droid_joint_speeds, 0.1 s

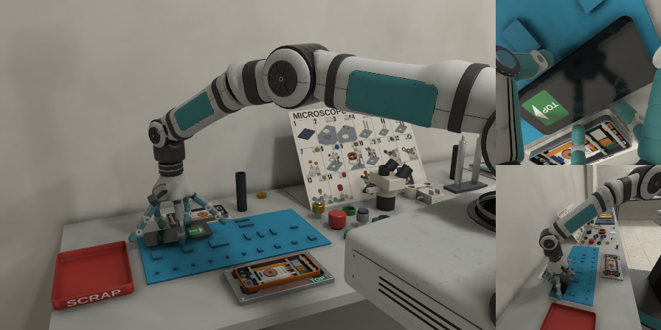R joints -21 74 42 0 64 29, 744 259 29, -1 0 -100, 99 -14 0, 91, tips 0 -54 147, 112 -37 129, 32 43 146, -31 43 146, -112 -36 129. Torso joints 663. Base. Camera -198 530 501, 85 -43 -31, -46 -88 -4

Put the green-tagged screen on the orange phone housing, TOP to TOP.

[0.02, 0.10, -0.10, 0.00, 0.00, -0.02, 0.42, 0.000, 0.000, 0.000, 0.000, 0.000, 0.000, 0.000, 0.000, 0.000, 0.000, 0.000, 0.000, 0.000, 0.000, 0.000, -0.001, 0.000, 0.000, 0.00]
